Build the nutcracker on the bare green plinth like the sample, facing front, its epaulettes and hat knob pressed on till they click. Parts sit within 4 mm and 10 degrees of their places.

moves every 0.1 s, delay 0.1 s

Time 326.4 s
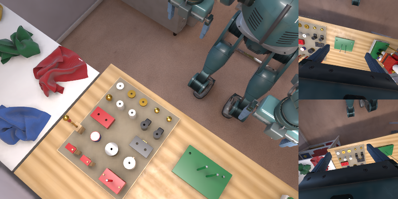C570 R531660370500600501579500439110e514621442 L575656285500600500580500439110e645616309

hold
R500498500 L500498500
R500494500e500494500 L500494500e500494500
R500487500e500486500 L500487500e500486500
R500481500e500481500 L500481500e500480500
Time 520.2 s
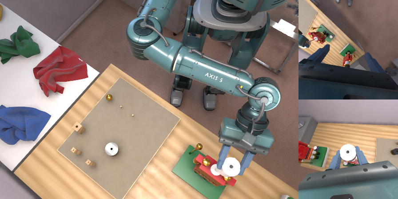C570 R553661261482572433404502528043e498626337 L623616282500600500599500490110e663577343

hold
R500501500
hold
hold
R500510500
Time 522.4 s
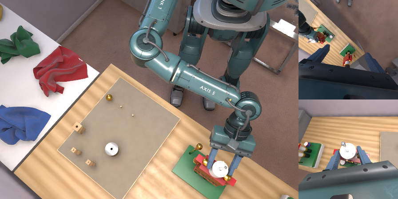C570 R554684263481572433404502529053e498639337 L623616282500600500599500490110e663577343

R498484519
R488489518
R478495516500500500504e476493511
R467502515
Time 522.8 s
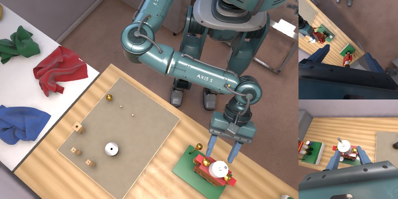C570 R551678271481572433404502529053e493636339 L623616282500600500599500490110e663577343

R460507515501500500507
R455512514501501500500
R453516513500501500504
R452520512
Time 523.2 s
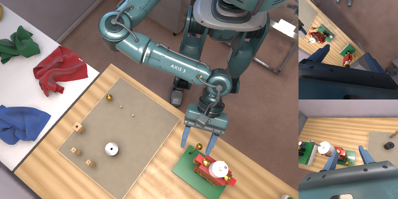C570 R533681277481572433405502530068e479635348 L623616282500600500599500490110e663577343

R453521510
R453523509500501500500
R454524508
R455526508
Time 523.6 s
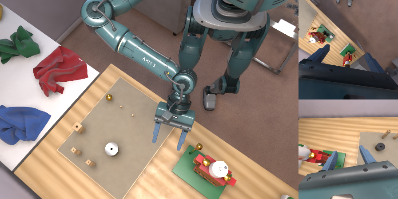C570 R513690282480572433405503530068e465638362 L623616282500600500599500490110e663577343

R456527507
R457529507500501500500
R457530506
R458531505
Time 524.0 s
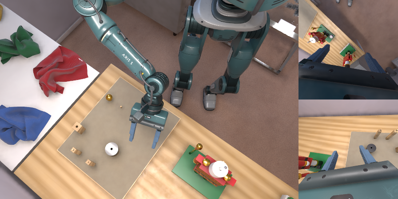C570 R494703285480571433405503531068e458640375 L623616282500600500599500490110e663577343

R459532505500501500500
R461534505
R463536503
R466537502
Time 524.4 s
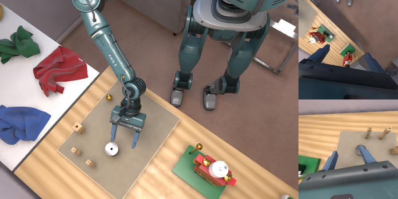C570 R476717286479571433405503532068e455643382 L623616282500600500599500490110e663577343

R471536500
R481528499e504508494
R491519498
R496509498500501501500
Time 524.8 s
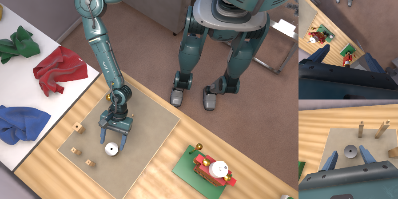C570 R466731286479571433405503532068e456647382 L623616282500600500599500490110e663577343

hold
hold
hold
R498508495
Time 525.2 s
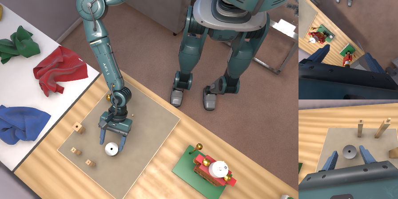C570 R465733286478571433406502533068e457648381 L623616282500600500599500490110e663577343

R497517491
R498522493
R499521497
R500516499
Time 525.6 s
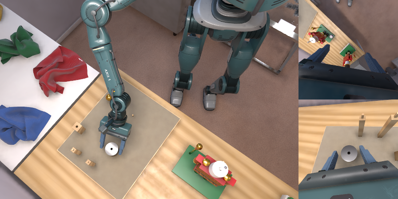C570 R464740284478571434406502533068e460652377 L623616282500600500599500490110e663577343

R501511500
R500506500
hold
hold
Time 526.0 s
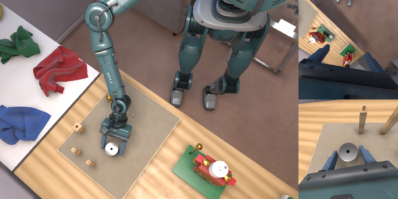C570 R464744283478571433406502533068e462655376 L623616282500600500599500490110e663577343

R500500500500500500473
hold
hold
hold
hold
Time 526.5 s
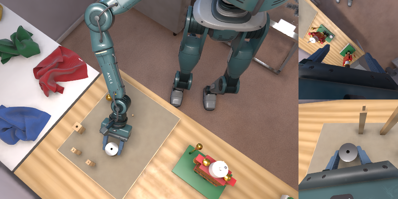C570 R464744283478571433406502533050e462655376 L623616282500600500599500490110e663577343

hold
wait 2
R501490500
R502480500
R507473501
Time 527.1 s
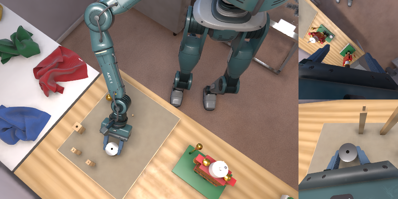C570 R465743283478571433406502533049e461655376 L623616282500600500599500490110e663577343

R516472502500499500500
R528469502
R538468502500499500500
R543468503500499500500
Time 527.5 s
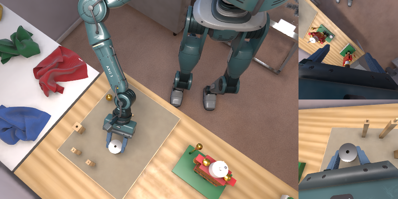C570 R471730284479571433405502532049e458648379 L623616282500600500599500490110e663577343

R545469503500498500500
R546470503500498500500
R546470502500498500500
R546469502500498500500
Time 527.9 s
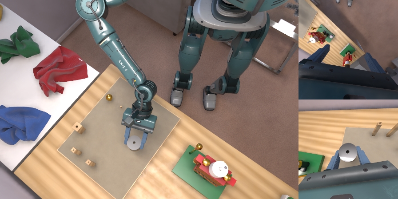C570 R490716285480571433405502530049e458646377 L623616282500600500599500490110e663577343

R546469502500498500500e509494481
R545469501500498499500e511492478
R544469501500498499500
R544468501500498500500
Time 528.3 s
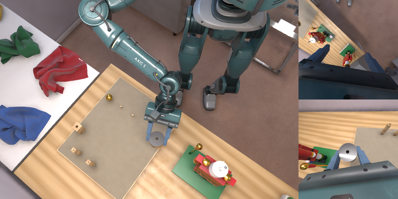C570 R510703286483572432404502527049e462643369 L623616282500600500599500490110e663577343

R544466500500498500500
R543466499500498500500
R542465498500498500500
R542464497500498500500
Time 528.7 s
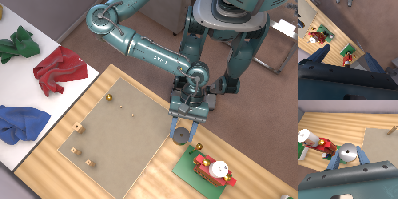C570 R529688287485572432403502524049e470640357 L623616282500600500599500490110e663577343

R541463496
R538463494500499500500
R535463491500498500500
R529467488
